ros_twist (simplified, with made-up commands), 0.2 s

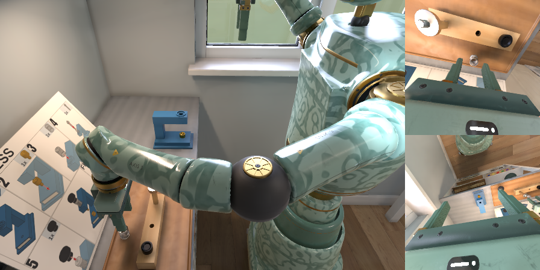R 341 -87 407, 0 0 -100, 0 100 0, 110. L 607 313 78, 0 1 -100, -8 100 1, 44. Base. Camera 397 641 589, 5 -79 -61, -100 -7 1

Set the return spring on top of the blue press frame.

right_twist: {linear: {x: 0.000, y: 0.000, z: 0.000}, angular: {x: 0.00, y: 0.00, z: 0.00}}
right_gripper: {position: 0.110}
left_twist: {linear: {x: 0.005, y: 0.011, z: -0.024}, angular: {x: -0.02, y: 0.03, z: 0.02}}
left_gripper: {position: 0.044}
cmd_vel: {linear: {x: 0.000, y: 0.000}, angular: {z: 0.00}}
